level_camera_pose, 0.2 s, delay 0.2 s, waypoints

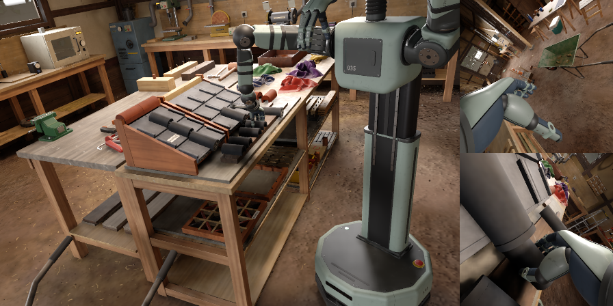R 40 662 1608, -4 100 2, 44 0 90, 43, tips 14 12 105, 18 68 106, 3 68 105, -11 67 102. L 183 163 876, 0 100 0, 77 0 63, 81, tips 13 10 103, 18 -89 104, 3 -89 105, -11 -90 102. Base. Camera 1516, -6 44 89, 99 14 0
R510666652496600502544500590043t500500500i500500500m500500500r500500500 L546541469500600500577500563081t500500500i500500500m500500500r500500500 B500500500

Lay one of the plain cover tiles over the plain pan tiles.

R510662652495600502544500590029t503540484i500475494m500485496r500493499
